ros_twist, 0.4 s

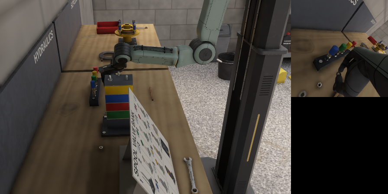R 547 -76 72, 0 0 -100, 44 -90 0, 3, tips 22 39 129, 24 69 131, 8 54 76, -14 51 67. Base. Camera 475 1136 733, -7 -86 -50, -100 8 1

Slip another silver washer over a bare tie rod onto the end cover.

twist: {linear: {x: -0.072, y: 0.098, z: 0.208}, angular: {x: 0.00, y: -0.02, z: 0.58}}
gripper: {position: 0.000}
thumb: {thumb_x: 0.000, thumb_y: 0.000, thumb_z: 0.000}
index: {index_x: 0.000, index_y: -0.005, index_z: -0.002}
middle: {middle_x: 0.000, middle_y: 0.000, middle_z: 0.000}
ring: {ring_x: 0.000, ring_y: 0.000, ring_z: 0.000}
cmd_vel: {linear: {x: 0.000, y: 0.000}, angular: {z: 0.000}}
